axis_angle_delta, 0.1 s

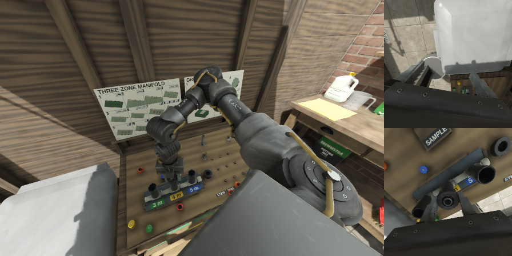R 407 -191 138, 0 0 -100, -63 -78 0, 47. L 441 352 346, 0 0 -100, 80 -60 0, 110. Base. Camera 115 -56 692, 58 -51 -64, -66 -75 0

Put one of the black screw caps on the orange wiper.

right position: 0.0 0.0 -0.3; rotation: 0.08 -1.00 -0.02 0.2; gripper: 4.3
left position: -0.1 0.0 0.0
base: 0.0 0.0 0.0
